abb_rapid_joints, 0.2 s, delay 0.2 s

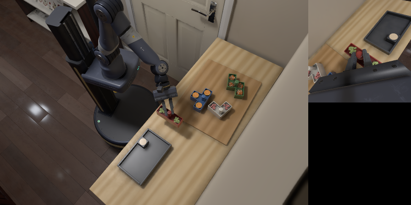R joints 11 25 108 -77 32 -73, 502 -206 138, 43 -61 -67, -82 -58 0, 21. Torso joints 504. Base. Camera 713 -660 1175, -26 41 -88, 92 38 -9
MoveAbsJ [11.4,25.5,107.9,-77.2,31.7,-72.8], vmax, fine, tool0;
g_MoveTo 20.9;
Set_torso [503.9];
Set_base [0.0,0.0,0.0];

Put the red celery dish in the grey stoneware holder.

MoveAbsJ [27.0,27.1,107.4,-88.3,21.2,-72.3], vmax, fine, tool0;
g_MoveTo 0.0;
Set_base [0.2,0.2,0.0];
